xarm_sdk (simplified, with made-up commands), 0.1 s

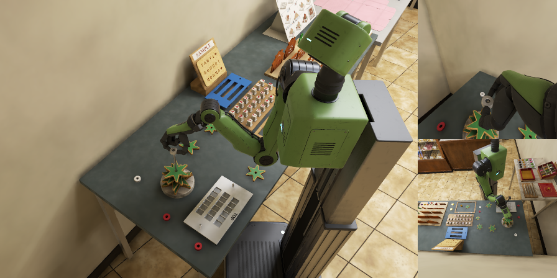R 479 -104 211, 16 39 -91, 92 -39 0, 13, tips 17 26 106, 17 64 108, 6 44 68, -10 41 61. Base. Camera 336 644 1159, 1 -65 -76, -100 -2 1
arm.set_servo_cartesian([479.4, -104.1, 210.8, -179.7, -25.1, 67.0])
arm.set_gripper_position(116)
arm.move_thumb(17.1, 25.9, 106.3)
arm.move_index(17.4, 64.5, 108.3)
arm.move_middle(6.4, 43.6, 68.4)
arm.move_ring(-9.8, 40.7, 60.7)
base.move(0.0, 0.0, 0.0)

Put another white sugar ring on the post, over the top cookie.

arm.set_servo_cartesian([479.6, -104.3, 189.8, -180.2, -25.3, 66.7])
arm.set_gripper_position(97)
arm.move_thumb(17.2, 26.0, 105.8)
arm.move_index(17.6, 61.8, 107.3)
arm.move_middle(6.4, 43.6, 68.9)
arm.move_ring(-9.8, 40.8, 60.6)
base.move(0.1, 0.0, 0.0)
